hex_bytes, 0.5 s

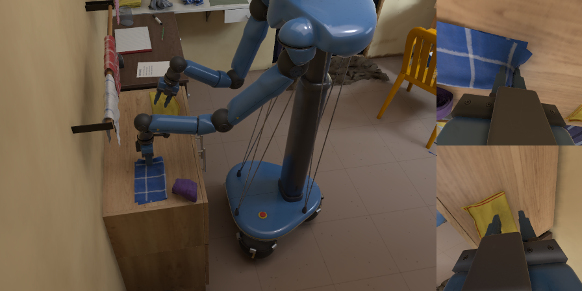R -261 1210 1498, -41 91 -7, -90 -42 -7, 40. L -291 1306 1211, 0 100 -1, -18 1 98, 18. Base. Camera 2124, 1 71 71, 100 -1 0

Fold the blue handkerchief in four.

80080080080080080092D80685C7F1800800800767800800800
